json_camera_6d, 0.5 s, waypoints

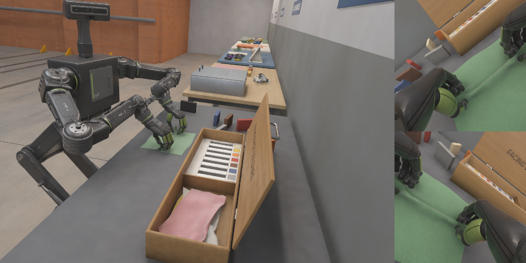R -153 62 1210, -1 88 47, 98 9 -15, 4, tips 17 43 120, 21 60 124, 5 63 123, -12 62 121, -28 66 110. L -109 0 1357, -6 95 29, -94 -15 30, 19, tips 16 -30 123, 21 -65 125, 4 -65 124, -12 -65 121, -27 -66 109. Base. Camera 1357, 7 -92 -39
{"right": {"position": [-0.153, 0.062, 1.210], "rotation": [0.177, -0.464, 0.868, 0.984, 0.091, -0.152], "gripper": 0.004, "thumb": [0.017, 0.043, 0.120], "index": [0.021, 0.060, 0.124], "middle": [0.005, 0.063, 0.123], "ring": [-0.012, 0.062, 0.121], "little": [-0.028, 0.066, 0.110]}, "left": {"position": [-0.109, 0.000, 1.357], "rotation": [-0.330, 0.256, -0.909, -0.942, -0.153, 0.299], "gripper": 0.019, "thumb": [0.016, -0.030, 0.123], "index": [0.021, -0.065, 0.125], "middle": [0.004, -0.065, 0.124], "ring": [-0.012, -0.065, 0.121], "little": [-0.027, -0.066, 0.109]}, "base": [0.000, 0.000, 0.000]}

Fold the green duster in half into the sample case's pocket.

{"right": {"position": [-0.154, 0.065, 1.211], "rotation": [0.185, -0.470, 0.863, 0.982, 0.108, -0.152], "gripper": 0.013, "thumb": [0.015, 0.036, 0.123], "index": [0.021, 0.063, 0.125], "middle": [0.004, 0.063, 0.124], "ring": [-0.012, 0.060, 0.121], "little": [-0.028, 0.062, 0.110]}, "left": {"position": [-0.109, 0.003, 1.359], "rotation": [-0.332, 0.257, -0.907, -0.941, -0.162, 0.299], "gripper": 0.006, "thumb": [0.015, -0.039, 0.122], "index": [0.021, -0.059, 0.124], "middle": [0.004, -0.064, 0.123], "ring": [-0.012, -0.059, 0.122], "little": [-0.028, -0.061, 0.109]}, "base": [0.000, 0.000, 0.000]}
